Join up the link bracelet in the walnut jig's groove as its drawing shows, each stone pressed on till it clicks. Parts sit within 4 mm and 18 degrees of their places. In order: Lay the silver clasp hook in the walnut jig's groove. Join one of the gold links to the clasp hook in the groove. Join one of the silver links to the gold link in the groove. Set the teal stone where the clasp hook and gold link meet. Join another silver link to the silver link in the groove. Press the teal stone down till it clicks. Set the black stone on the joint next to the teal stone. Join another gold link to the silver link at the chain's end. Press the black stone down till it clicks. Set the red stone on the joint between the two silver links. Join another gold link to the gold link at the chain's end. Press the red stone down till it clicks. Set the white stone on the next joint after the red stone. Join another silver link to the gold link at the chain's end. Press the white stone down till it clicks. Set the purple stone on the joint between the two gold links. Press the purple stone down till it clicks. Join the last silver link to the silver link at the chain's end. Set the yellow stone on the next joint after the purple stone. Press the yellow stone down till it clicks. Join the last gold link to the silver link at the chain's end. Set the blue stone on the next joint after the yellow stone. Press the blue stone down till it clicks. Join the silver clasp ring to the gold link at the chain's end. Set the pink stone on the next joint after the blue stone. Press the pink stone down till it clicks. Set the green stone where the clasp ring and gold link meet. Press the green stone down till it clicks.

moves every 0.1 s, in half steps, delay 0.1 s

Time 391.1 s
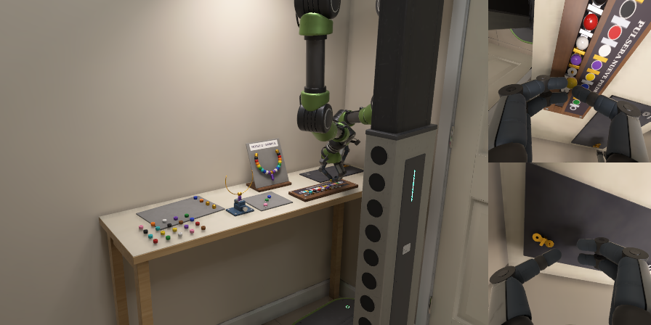C516 R624660788495600499449497414021t500480629i512518631m488518630e645572698 L598658713513599506429505570005t500512629i512489630m488491630e563572628

R513508547504456501500
R508508525504474501500
hold
R500502500
hold
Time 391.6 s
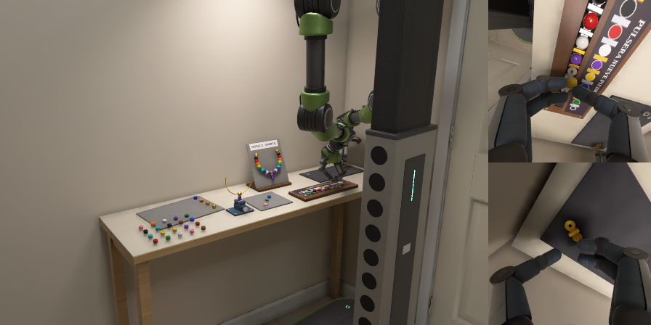C516 R626662798495600499480498402021t500480629i512518631m488518630e644571704 L598658713513599505429505570005t500512629i512489630m488491630e563572628

hold
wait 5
R501498496
hold
hold
R500498497
